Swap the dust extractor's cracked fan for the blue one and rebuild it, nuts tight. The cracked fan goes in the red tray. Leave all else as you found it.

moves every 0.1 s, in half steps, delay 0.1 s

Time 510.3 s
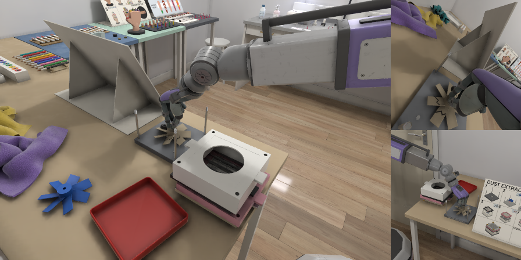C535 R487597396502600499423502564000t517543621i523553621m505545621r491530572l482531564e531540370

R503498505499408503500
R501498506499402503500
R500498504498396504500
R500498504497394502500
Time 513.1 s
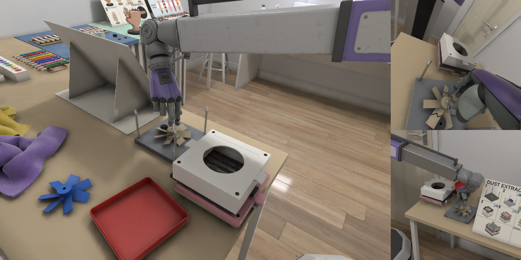C535 R487592396500600500531500405027t515527622i525569623m506568624r492531573l482531567e496537408

Rr500501502l501501502
Rr500500502l501501502
hold
hold
Rr500500501
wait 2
R503504501
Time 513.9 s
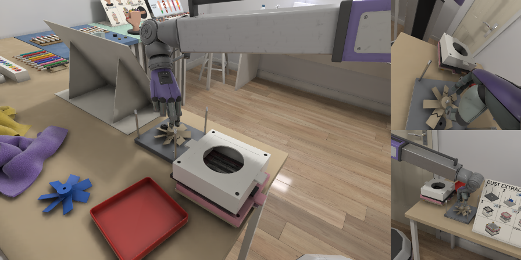C535 R487592396500600500531500405037t515522622i523573623m507573623r491532578l482532571e496537408

R503512501
R503518501
R502518499
R502514499
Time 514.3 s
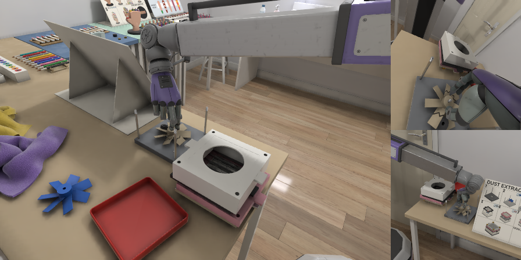C535 R487596396500600500531500405037t515522622i523573623m507573623r491532578l482532571e496540408

R502508499
R503502501
hold
hold
hold
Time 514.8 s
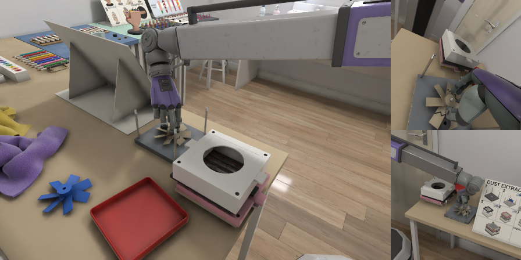C535 R487597396500600500531500405037t515522622i523573623m507573623r491532578l482532571e496542408

R502496499500504500500t500501500i500497500
R502496499500514500500t500507498i500494499m499497499r500499498l501500499
R503496501500548500500t500502500i500498500m500499500r500500499l501500500
R503496501500584500500t500503500i500498500m500499500
R503496501501602502500t501508498i500496499m500496499r500499497l501500498
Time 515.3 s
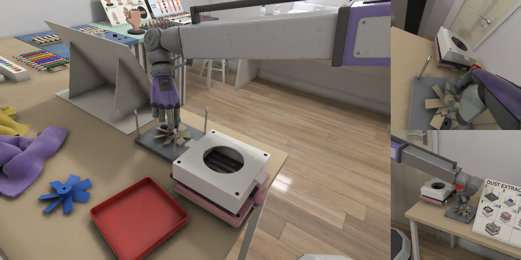C535 R487597396501600500516500401030t515526621i523569623m506571622r492531578l482532570e499542410

R503498501501606502500t500499500i500501500m500501500r499500500l500501500
R504498500499608503500m500500501
R504498500499606503500m500501501r500500501
R503496501501606502500l501500501
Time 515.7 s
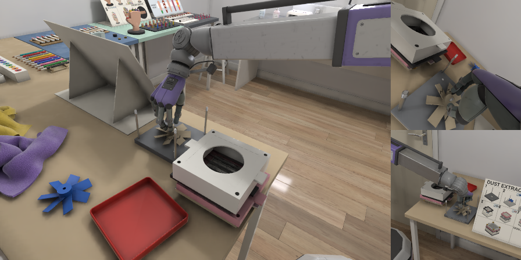C535 R487597396501600500444501417029t515527621i523569623m506571622r491531578l481532570e519541407

R502496499501606502500
R503498498501608502500
R503498498503606501500
R502496499504600502500
